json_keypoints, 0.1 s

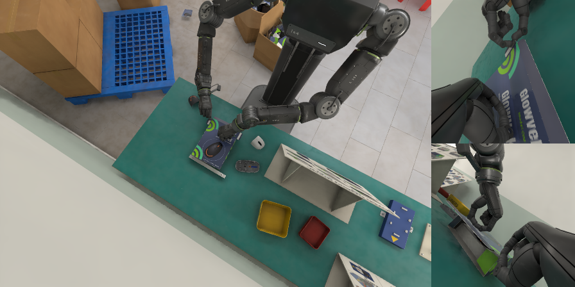R 518 -238 826, 56 41 -72, 58 43 69, 0, tips 17 36 87, 15 50 94, 5 38 53, -9 36 47, -19 35 43. L 568 -122 823, 31 14 -94, -44 90 -1, 0, tips 14 -32 89, 17 -41 89, 6 -38 53, -9 -36 47, -19 -35 43. Base. Camera 868 11 1776, -26 -16 -95, -51 86 -1
{"right": {"points": [451.1, -286.6, 913.2, 512.0, -242.0, 819.3, 523.6, -233.4, 833.1], "thumb": [16.8, 36.5, 86.7], "index": [14.7, 49.8, 94.1], "middle": [5.4, 37.7, 53.0], "ring": [-8.9, 36.0, 47.1], "little": [-18.5, 35.5, 43.0]}, "left": {"points": [531.0, -138.6, 935.4, 563.7, -112.9, 822.4, 572.5, -130.9, 822.7], "thumb": [14.2, -32.4, 88.7], "index": [16.5, -41.2, 89.2], "middle": [5.6, -37.9, 52.8], "ring": [-8.9, -35.8, 47.1], "little": [-18.5, -34.9, 42.9]}, "base": [0.0, 0.0, 0.000]}

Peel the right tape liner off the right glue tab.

{"right": {"points": [452.5, -289.8, 910.9, 512.8, -245.6, 816.5, 524.6, -236.9, 830.3], "thumb": [18.0, 48.3, 77.6], "index": [18.8, 31.9, 83.9], "middle": [5.4, 37.8, 53.0], "ring": [-9.1, 36.1, 46.8], "little": [-18.2, 35.6, 43.1]}, "left": {"points": [532.3, -136.9, 926.6, 564.5, -110.3, 813.7, 573.4, -128.2, 813.7], "thumb": [15.3, -34.9, 89.2], "index": [16.5, -39.7, 89.6], "middle": [5.6, -37.5, 54.7], "ring": [-8.4, -35.4, 47.9], "little": [-17.5, -34.5, 43.8]}, "base": [0.0, 0.0, 0.001]}
